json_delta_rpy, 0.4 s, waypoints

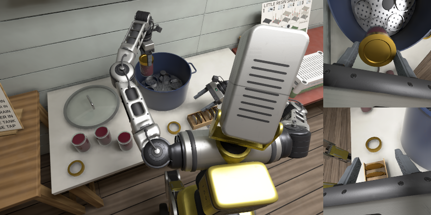R 390 -31 149, -18 79 -59, 97 23 2, 76. L 592 228 290, 0 -1 -100, -94 -35 0, 73. Base. Camera -178 240 931, 58 -7 -81, -10 -99 2

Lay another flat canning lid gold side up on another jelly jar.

{"right": {"position": {"x": -14.5, "y": -41.2, "z": -46.6}, "rotation": {"roll": -8.9, "pitch": -1.6, "yaw": 1.8}}, "left": {"position": {"x": -0.3, "y": 1.0, "z": -2.0}, "grip": 0.59}}
